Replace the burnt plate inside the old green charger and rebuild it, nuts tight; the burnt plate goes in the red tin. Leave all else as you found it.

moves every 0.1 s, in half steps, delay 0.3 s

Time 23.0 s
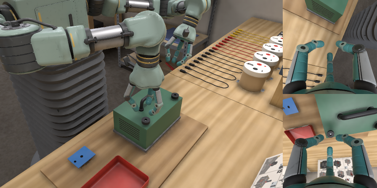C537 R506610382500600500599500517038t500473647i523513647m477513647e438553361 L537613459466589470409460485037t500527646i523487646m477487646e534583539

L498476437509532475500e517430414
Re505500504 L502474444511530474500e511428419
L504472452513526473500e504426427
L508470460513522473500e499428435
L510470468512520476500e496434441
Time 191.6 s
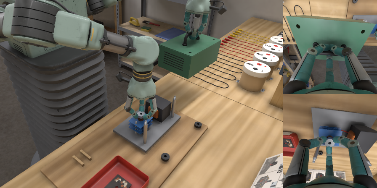C537 R503632399500600500589500545021t500482646i514510646m482508646e444543371 L552584459500600500484500401000t500504646i505495646m495496647e532537526

R499496498500498500500t500504499i495497498m505498498
R497496499500466500500t500499500i501500500m499500500
R497496499500426500500t500498500i501501500m498501500
R497496499500390500500t500497500i502502500m497502500
R496498500500372500500t500496500i503501500m497503500
R496498500500362500500t500496500i506502500
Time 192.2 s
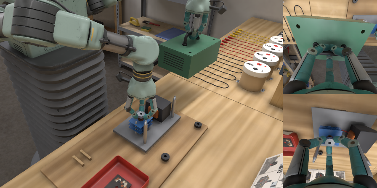C537 R503632399500600500585500553024t500480647i516511647m481508646e445543371 L552584459500600500484500401000t500504646i505495646m495496647e532537526

R496498500502360499500i506501499m498503501
R496498500502358499500i503501500
R496498500500360500500t500499500i501500500
R496498502499358498500m500501500
R496496502499360498500
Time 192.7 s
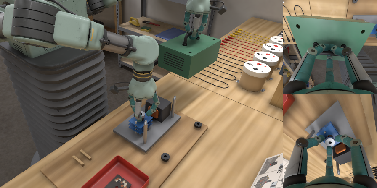C537 R503631399500600500506500600035t500475647i522513646m478511646e444544371 L552584459500600500484500401000t500504646i505495646m495496647e532537526

R496496502500358500500
R496498500500360500500
R497498499500358500500
R497498499500360500500
R497496499500360500500
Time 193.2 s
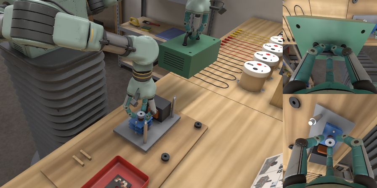C537 R503631399500600500416500555036t500474647i523513647m478513647e444544371 L552584459500600500484500401000t500504646i505495646m495496647e532537526

R496496500500360500500
R496496500499358498500
R496498500499358498500
R497498499500358500500
R497498499500360500500
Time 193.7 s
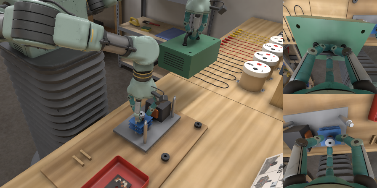C537 R503631399499600500410500456036t500474647i523513647m478513647e444544371 L552584459500600500484500401000t500504646i505495646m495496647e532537526

R497498499500360500500
R496498500500360500500
R496496500500358500500
R496496500500358500500
R497496499500358500500
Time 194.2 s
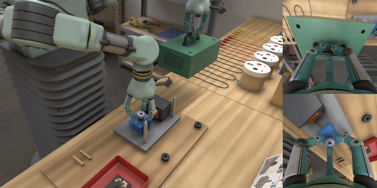C537 R503632399500600500493500400036t500474647i523513647m478513647e444544370 L552584459500600500484500401000t500504646i505495646m495496647e532537526

R497498499500360500500t500504500i496498500m504498500
R497498499500360500500t500505500i496497500
R496498502500366500500t500505500i496497500m504498500
R496496502500402500500t500505500i496497500m504498500
R496496500500452500500t500505500i495498500m504498500
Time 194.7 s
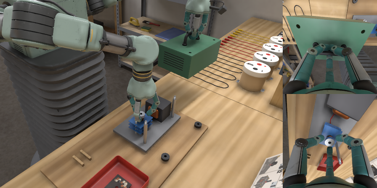C537 R503631399500600500583500444032t500476647i521512647m479512647e444544370 L552584459500600500484500401000t500504646i505495646m495496647e532537526

R496498500500518500500t500500499i495498500m502499500
R497498499500570500500t500504498i496497497m505497497
R497498499500610500500t500510495i488492493m513493493e506500506
R496498500500628500500t500516493i482489489m519488489
R496496500500638500500t500517492i481489488m519487488
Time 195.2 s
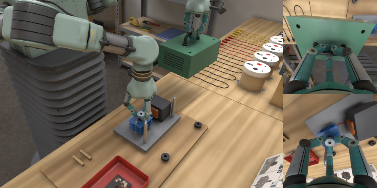C537 R503631399500600500599500489024t500480647i517510647m482510647e444544370 L552584459500600500484500401000t500504646i505495646m495496647e532537526

R496496502500640500500m517487489
R496496502500642500500
R496496502499642498500m517486489
R496496502499642498500
R496496502499640498500
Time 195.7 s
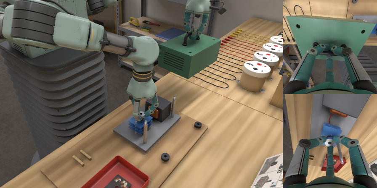C537 R503632399499600500544500410021t500481646i516509646m485511646e444544371 L552584459500600500484500401000t500504646i505495646m495496647e532537526

R496496502500640500500
R498496501500640500500
R498496501500642500500
R498496501499642498500e502500504
R498496501499642498500m516485489
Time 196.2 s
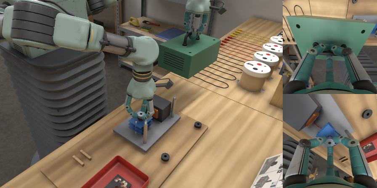C537 R503632399500600500445500417021t500482646i516509646m485510646e444544371 L552584459500600500484500401000t500504646i505495646m495496647e532537526

R498496501499640498500
R498496501500640500500
R498496501500640500500
R498496501500642500500
R498496501499642498500
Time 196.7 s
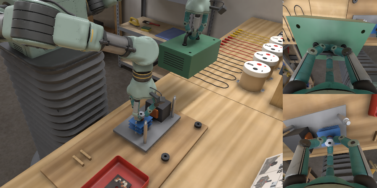C537 R503632399500600500400500506021t500482646i515509646m485510646e444544371 L552584459500600500484500401000t500504646i505495646m495496647e532537526

R497496499499642498500
R497496499500642500500e505500504
R497496499500642500500
R497496499500640500500i482488489m516484489
R497496499500640500500
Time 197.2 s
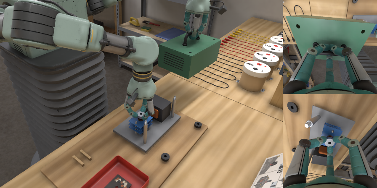C537 R503632399500600500446500584021t500481646i515509646m485510646e444544371 L552584459500600500484500401000t500504646i505495646m495496647e532537526

R497496499500640500500
R497496499500642500500
R497496499500634500500
R497496499499596498500
hold
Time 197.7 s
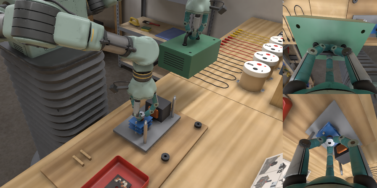C537 R503632399500600500554500584021t500481646i515509646m484509646e445544371 L552584459500600500484500401000t500504646i505495646m495496647e532537526

hold
hold
R496496500502500499500
hold
hold
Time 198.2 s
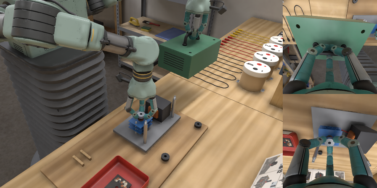C537 R503632399500600500589500546021t500481646i515509646m484509646e445544371 L552584459500600500484500401000t500504646i505495646m495496647e532537526

R496496500500502500500t500512494i487490492m513489492
R496496500500498500500t500504498i495497498m504496498
R496496500500468500500t500499500i501500500m499500500
R495496498500428500500t500498500i502501500m498501500
R496496497500392500500t500497500i503501500m498502500
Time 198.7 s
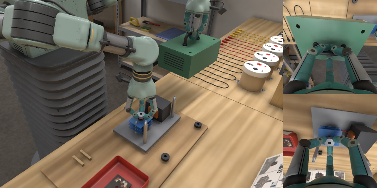C537 R503632399500600500589500546021t500481646i515509646m484509646e444544371 L552584459500600500484500401000t500504646i505495646m495496647e532537526

R497498499500372500500t500496500i503501500m497502500
R497498499500364500500t500496500i505502500m496502500
R496498502500360500500i504502500m497502500
R496496502499358498500
R496496502499358498500m499501500
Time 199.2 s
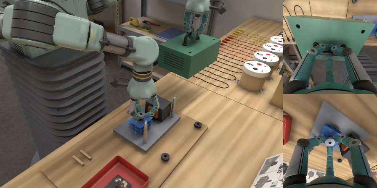C537 R503632399500600500546500589030t500476646i519511646m480511646e444544371 L552584459500600500484500401000t500504646i505495646m495496647e532537526

R496498500500358500500
R497498499500360500500
R497498499500360500500
R497498499500360500500
R496496500500358500500
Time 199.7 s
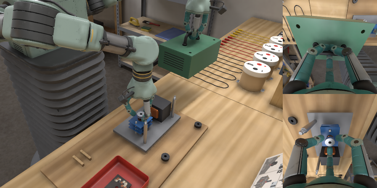C537 R503632399500600500446500584035t500474646i522513646m478513646e444544370 L552584459500600500484500401000t500504646i505495646m495496647e532537526

R496496500500358500500
R496496500500358500500
R497498499501360497500
R497498499502360499500
R497498499500360500500
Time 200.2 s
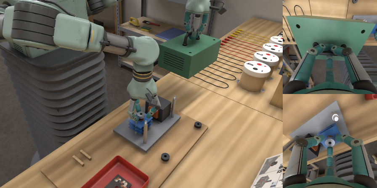C537 R503632399499600500400499496035t500474646i522513646m478513646e444544370 L552584459500600500484500401000t500504646i505495646m495496647e532537526

R496496500500358500500
R496496500499358498500
R496496500500358500500
R497498499500360500500
R496498500500360500500
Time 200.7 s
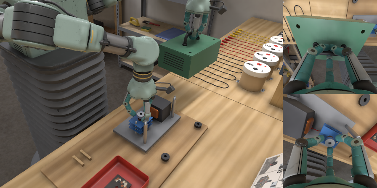C537 R503632399500600500453500412035t500474646i522513646m478513646e444545370 L552584459500600500484500401000t500504646i505495646m495496647e532537526

R496498500500360500500
R496498500500358500500
R498496501500358500500t500504500i497498500m503498500
R498498501500358500500i496498500m504498500
R498498501500366500500t500504500i496498500m504498500
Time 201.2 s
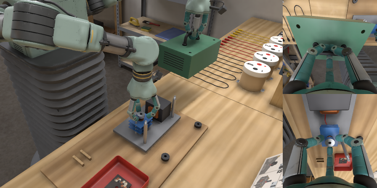C537 R503632399500600500544500410035t500474646i522513646m478513646e444545370 L552584459500600500484500401000t500504646i505495646m495496647e532537526

R496498500500404500500t500504500i496498500m504498500
R496496500500454500500t500504500i496498500m504498500
R496496500500518500500t500499500i496497500m504497500
R497496499500570500500t500502499i497498499m503498499e503500505
R497498499500610500500t500509496i489494494m510494494
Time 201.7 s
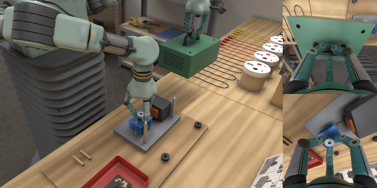C537 R503632399500600500599500487026t500479646i518511647m482511646e444545370 L552584459500600500484500401000t500504646i505495646m495496647e532537526

R496498500500630500500t500515493i482490489m517489489
R496498500500638500500t500512495i486493492m512490492
R496496500499640498500t500512495i486492492m513489492
R496496500499640498500t500514494i484490491m515488491
R496496502499640498500t500516492i482489489m517487489
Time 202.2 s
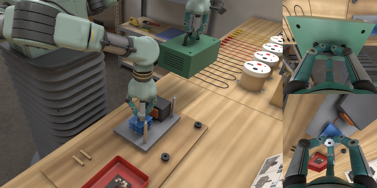C537 R503632399500600500576500435021t500481646i516509646m485511646e444544371 L552585459500600500484500401000t500504646i505495646m495496647e532537526

R496496502502642499500
R496496502502642499500
R496496502500642500500t500515493m516486489e502498504
R496496502500640500500
R496496502500640500500
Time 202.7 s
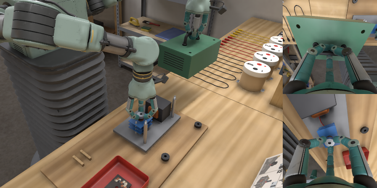C537 R503632399500600500483500401020t500482646i515509646m485511646e444545370 L552584459500600500484500401000t500504646i505495646m495496647e532537526

R496496502500642500500
R498496501500642500500
R498496501500642500500
R498496501500640500500
R498496501500642500500
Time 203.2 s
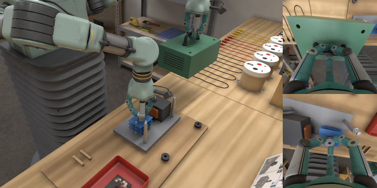C537 R503632399500600500406500465020t500482646i515509646m485511646e444544371 L552584459500600500484500401000t500504646i505495646m495496647e532537526

R498496501500642500500
R498496501500642500500
R497496499500640500500
R497496499500640500500m515485490
R497496499500642500500e506500506
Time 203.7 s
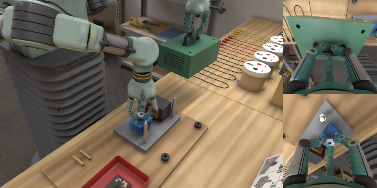C537 R503632399500600500423500564020t500482646i516509646m486511646e444544370 L552584459500600500484500401000t500504646i505495646m495496647e532537526

R497496499500642500500
R497496499500642500500
R497496499500640500500
R497496499500642500500
R497496499500634500500
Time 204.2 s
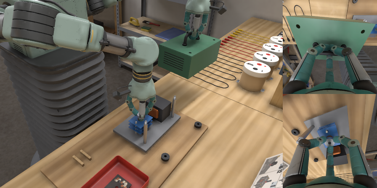C537 R503632399500600500516500599020t500481646i515509646m485510646e444544371 L552585459500600500484500401000t500504646i505495646m495496647e532537526

R497496499500596500500
hold
hold
hold
hold
